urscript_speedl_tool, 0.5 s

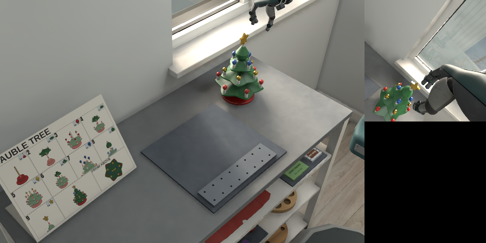R 287 819 1392, -4 100 3, -69 -5 72, 45, tips 15 17 125, 24 77 126, 6 76 125. Camera 1195, 0 68 73, 100 0 0

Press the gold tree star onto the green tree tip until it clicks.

speedl(in_tool([0.001, -0.002, 0.001, 0.00, 0.01, 0.00]), a=5)
rq_move(134)
set_thumb([0.000, 0.000, 0.000])
set_index([0.000, 0.000, 0.000])
set_middle([0.000, 0.000, 0.000])
